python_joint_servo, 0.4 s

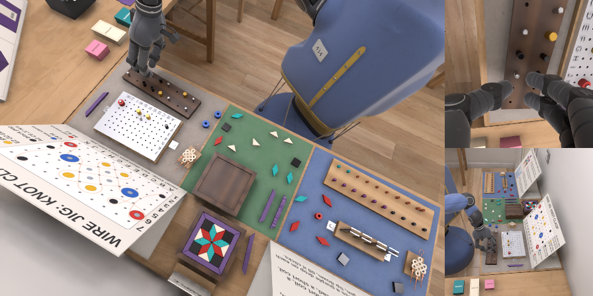R joints 145 41 -127 121 -69 21 132, 689 -245 64, 26 -1 -97, 82 54 21, 15, tips 0 -20 177, 15 18 178, -15 18 178. Torso joints 325. Base. Camera 757 255 634, -22 -26 -94, -86 50 6
arm.servo_j([2.537, 0.716, -2.215, 2.112, -1.201, 0.360, 2.296])
arm.gripper.move(0.015)
arm.move_thumb(0.000, -0.020, 0.177)
arm.move_index(0.015, 0.018, 0.178)
arm.move_middle(-0.015, 0.018, 0.178)
torso.move(0.325)
base.move(0.000, 0.000, 0.000)

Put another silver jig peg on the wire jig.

arm.servo_j([2.513, 0.720, -2.218, 2.121, -1.194, 0.333, 2.305])
arm.gripper.move(0.010)
arm.move_thumb(0.000, -0.017, 0.176)
arm.move_index(0.015, 0.015, 0.178)
arm.move_middle(-0.015, 0.015, 0.178)
